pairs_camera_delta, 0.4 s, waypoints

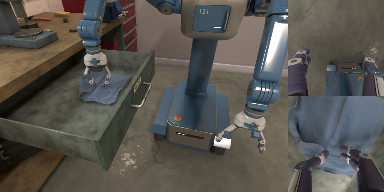R -204 -62 796, 1 81 59, 99 -11 13, 27, tips 0 -27 146, 12 18 147, -12 18 147. L 366 181 661, 1 83 55, -95 -16 25, 126, tips 0 75 145, 12 -74 147, -12 -74 147. Camera 1085, -3 -81 -59

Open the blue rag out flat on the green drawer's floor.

R: position x=-4 y=+0 z=+1 rotation rx=+0.0 ry=-1.7 rz=-1.0 grip=-14 thumb thumb_x=+0 thumb_y=+11 thumb_z=-1 index index_x=+0 index_y=-5 index_z=-1 middle middle_x=+0 middle_y=-5 middle_z=-1 | L: position x=+0 y=+0 z=+0 rotation rx=+0.0 ry=+0.0 rz=-0.1
